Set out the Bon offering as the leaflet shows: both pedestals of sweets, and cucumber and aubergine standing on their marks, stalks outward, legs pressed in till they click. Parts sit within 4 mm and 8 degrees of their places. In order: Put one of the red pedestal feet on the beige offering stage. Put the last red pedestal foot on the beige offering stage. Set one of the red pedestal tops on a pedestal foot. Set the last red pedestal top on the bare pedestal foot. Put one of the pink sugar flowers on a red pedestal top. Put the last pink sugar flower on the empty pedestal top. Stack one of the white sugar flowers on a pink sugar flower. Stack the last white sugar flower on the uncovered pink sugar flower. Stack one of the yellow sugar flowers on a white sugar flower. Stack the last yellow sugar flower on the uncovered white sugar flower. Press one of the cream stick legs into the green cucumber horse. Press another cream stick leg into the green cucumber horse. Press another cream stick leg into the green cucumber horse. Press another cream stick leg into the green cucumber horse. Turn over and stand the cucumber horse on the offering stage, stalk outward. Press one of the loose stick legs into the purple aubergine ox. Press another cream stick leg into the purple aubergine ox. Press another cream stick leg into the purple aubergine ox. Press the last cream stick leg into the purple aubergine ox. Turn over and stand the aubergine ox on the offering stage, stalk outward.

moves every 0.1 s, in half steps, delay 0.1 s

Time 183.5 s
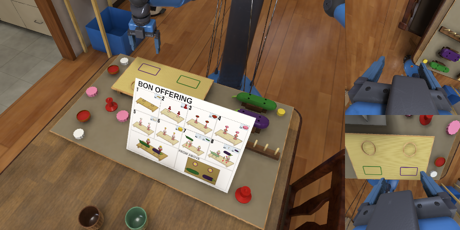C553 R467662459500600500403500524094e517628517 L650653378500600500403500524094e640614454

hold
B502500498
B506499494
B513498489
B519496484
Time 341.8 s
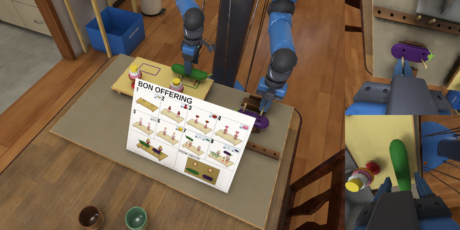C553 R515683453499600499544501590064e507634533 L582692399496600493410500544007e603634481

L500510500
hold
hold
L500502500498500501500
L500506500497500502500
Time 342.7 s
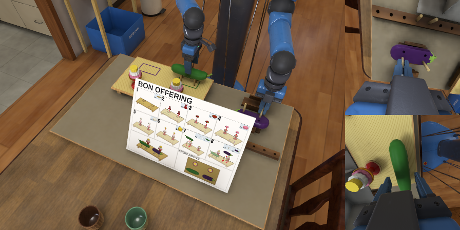C553 R515683453499600499544501590064e507634533 L582695400495599490410500544007e604634483

L499516498
hold
hold
hold
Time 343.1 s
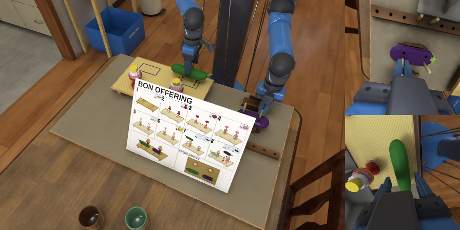C553 R515683453499600499544501590064e507634533 L582696399495599490410500544007e604634483

L500504500
L500502500500500500513
hold
hold
hold
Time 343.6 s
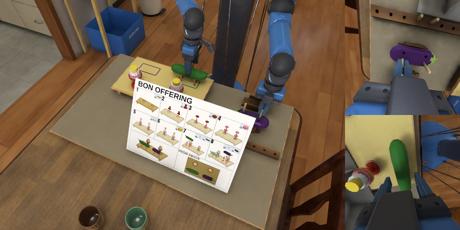C553 R515683453499600499544501590064e507634533 L582696399495599490410500544007e604634483

hold
hold
L500498500
hold
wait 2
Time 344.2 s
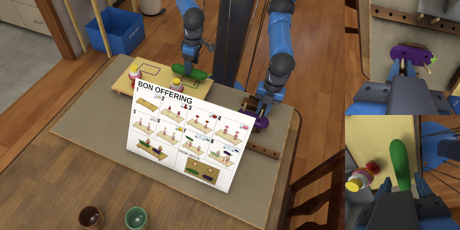C553 R515683453499600499544501590064e507634533 L582696399495599490410500544020e604634483

L501478502
L499456503
L484448493502500499500
L468454479503500498500
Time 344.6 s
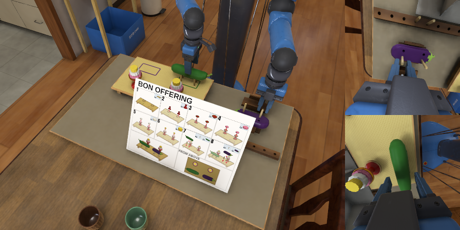C553 R515683453499600499544501590064e507634533 L582690400495599490410500544020e604634483

L450484464505500497500
L436516451507500496500
L431530447508500498500
L434530448508500498500
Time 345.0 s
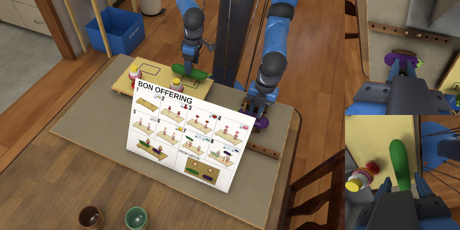C553 R515683453499600499544501590064e507634533 L570689391498600494410500544020e600633471

L435528449507500496500
L440528454505500497500
L457528469
L478528485503500501500
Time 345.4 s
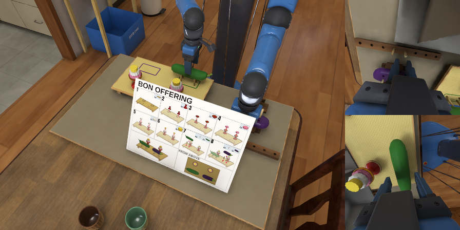C553 R515683453499600499544501590064e507634533 L556696380500600499410500544020e591629454

L493518495
hold
hold
hold
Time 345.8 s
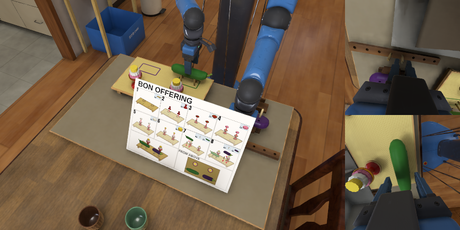C553 R515683453499600499544501590064e507634533 L554699379500600500410500544020e588627450

hold
hold
L500514500
L500530500
L500532500
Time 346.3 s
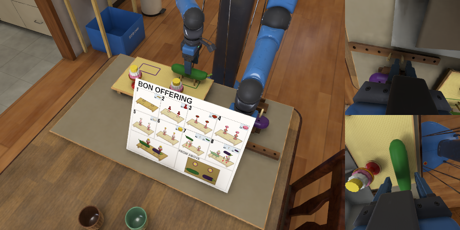C553 R515683453499600499544501590064e507634533 L554700379500600501410500544020e588627450

L500526500
L500514500
hold
hold
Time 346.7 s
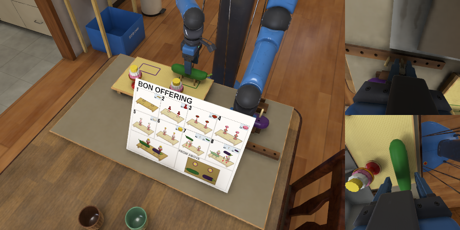C553 R515683453499600499544501590064e507634533 L554706379500600500410500544020e588626448

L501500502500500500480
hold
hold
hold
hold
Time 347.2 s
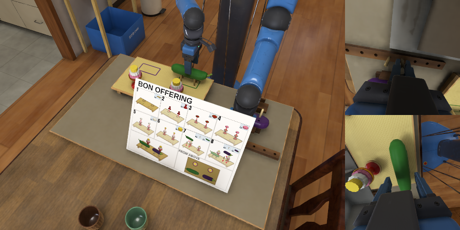C553 R515683453499600499544501590064e507634533 L555706379500600500410500544007e588626449

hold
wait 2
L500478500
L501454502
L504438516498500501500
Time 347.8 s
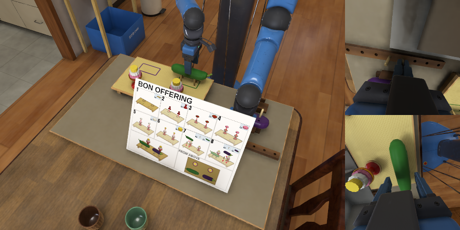C553 R515683453499600499544501590064e507634533 L555704379500600500410500544007e588626449

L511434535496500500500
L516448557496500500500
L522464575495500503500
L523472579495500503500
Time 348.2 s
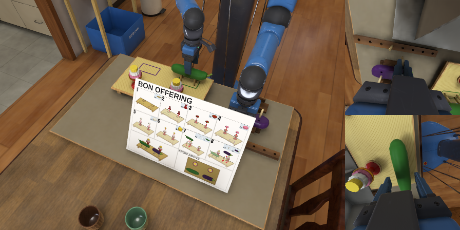C553 R515683453499600499544501590064e507634533 L557691386499600497410500544007e592630460

L523476574495500503500
L517490555497500502500
L511504535498500501500
L504506516
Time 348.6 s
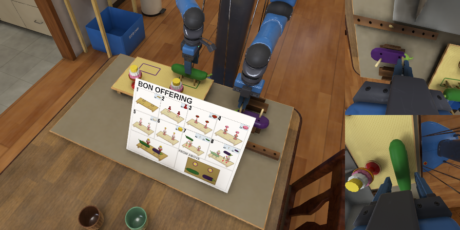C553 R515683453499600499544501590064e507634533 L561686401497600493410500544007e600634476

hold
L500500500
hold
hold
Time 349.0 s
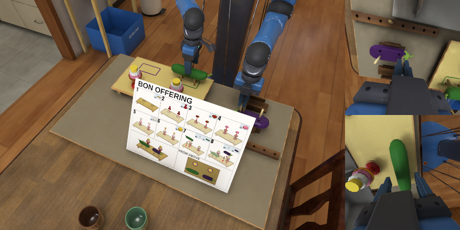C553 R515683453499600499544501590064e507634533 L562687403497600493410500544007e601634478

hold
L511506496498500501500
L520514491
L515520494498500501500
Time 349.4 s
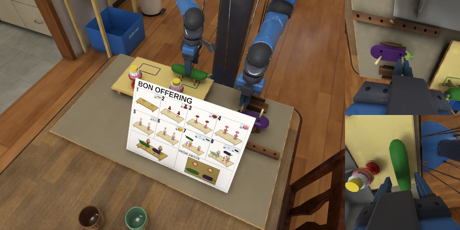C553 R515683453499600499544501590064e507634533 L564688403496600492410500544007e602634479

L505522497
L499520498
L499514498
hold
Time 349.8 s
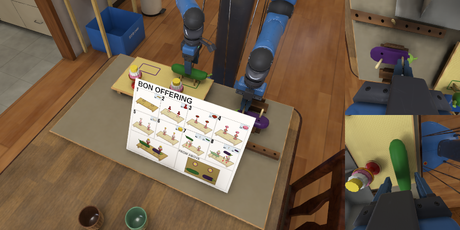C553 R515683453499600499544501590064e507634533 L565692402496600492410500544007e602634479

L500502500
hold
hold
L500502500502500499500
L500502500503500498500
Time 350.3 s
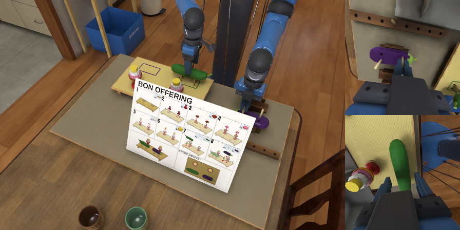C553 R515683453499600499544501590064e507634533 L565693402496600492410500544007e602634479

L499502498503500498500
L499502498503500498500
L499502498503500498500
L500502500503500498500
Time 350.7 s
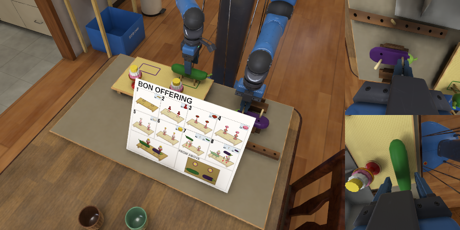C553 R515683453499600499544501590064e507634533 L564693401498600494410500544007e601634477

L500502500503500498500
L499504498503500498500
L499504498503500498500
L499504498504500500500
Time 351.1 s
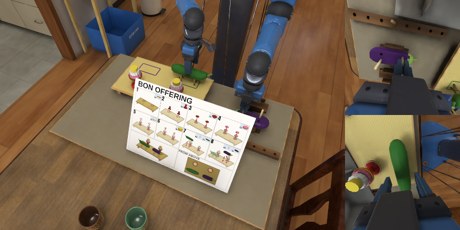C553 R515683453499600499544501590064e507634533 L564693401499600497410501544007e600634475

L500504500504500500500
L500504500503500498500
L500504500503500498500
L500504500505500497500
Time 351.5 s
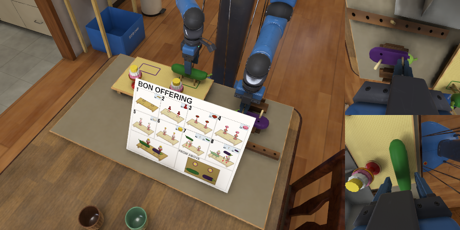C553 R515683453499600499544501590064e507634533 L564693401500600499410500544007e599634473

L500506500
L499508498
L500514500502500499500
L501520502
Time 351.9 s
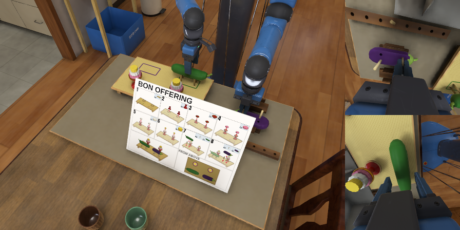C553 R515683453499600499544501590064e507634533 L564694400501600501410500544007e598633472

L502518503
hold
hold
hold
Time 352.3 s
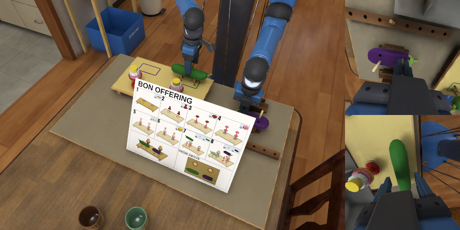C553 R515683453499600499544501590064e507634533 L564696400501600501410501544007e598633472

L501504502
L501502502503500501513
L501500502
L501500502500500500500
hold
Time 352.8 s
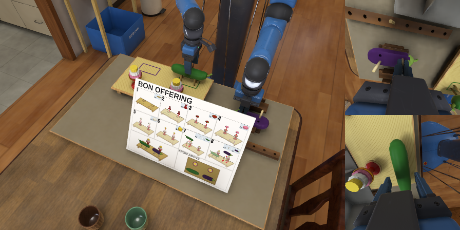C553 R515683453499600499544501590064e507634533 L564696400501600501410500544007e598633471

hold
hold
L500500500
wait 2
L500478500
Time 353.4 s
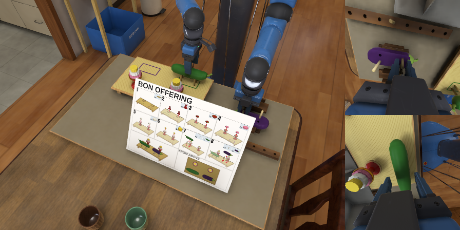C553 R515683453499600499544501590064e507634533 L564696400501600501410500544020e598633472

L501456497
L499450478
L500460454
L499494432
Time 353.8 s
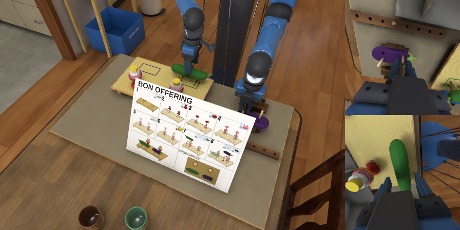C553 R515683453499600499544501590064e507634533 L564689399501600501410500544020e598633470

L499528420498500501500
L500540418
L501540424
L499536450
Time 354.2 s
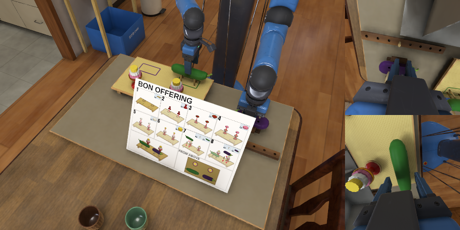C553 R515683453499600499544501590064e507634533 L564692382500600501410500544020e593630456

L500532475
L500520491
hold
L500500500498500501500
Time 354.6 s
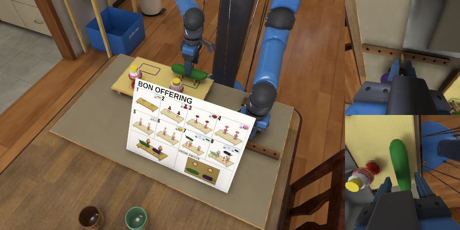C553 R515683453499600499544501590064e507634533 L564699375500600500410500544020e591626448

hold
hold
L500514500
L500530500
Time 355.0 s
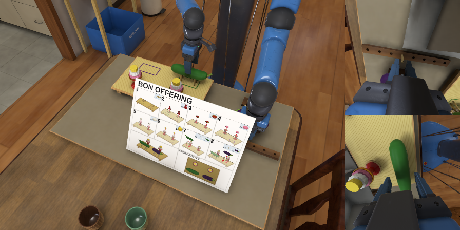C553 R515683453499600499544501590064e507634533 L564699375500600500410500544020e591627449

L500532500
L500526500
L498516501
hold
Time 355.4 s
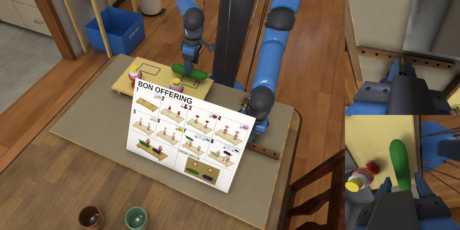C553 R515683453499600499544501590064e507634533 L564705375500600500410500544020e591626447

hold
L500498500500500500480
hold
hold
hold
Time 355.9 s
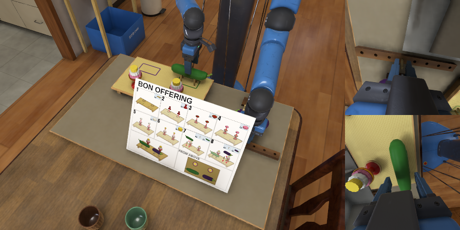C553 R515683453499600499544501590064e507634533 L563706375500600500410500544020e590626447

hold
hold
hold
hold
L500478500
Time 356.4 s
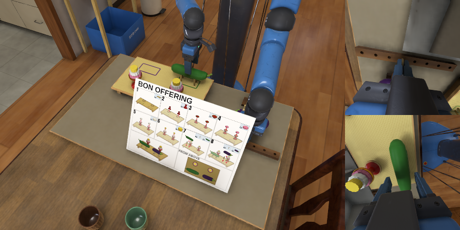C553 R515683453499600499544501590064e507634533 L563706375500600500410500544007e590626447

L501456502
L510440513
L519434530498500501500
L530446550497500502500
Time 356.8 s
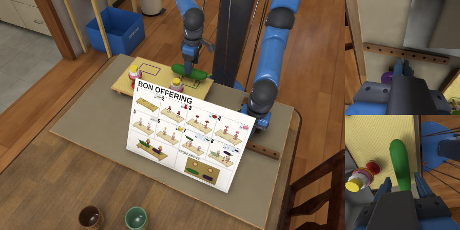C553 R515683453499600499544501590064e507634533 L565695376500600499410500544007e592627450

L541464564497500502500
L545472569
L542476563498500501500
L531490547497500499500
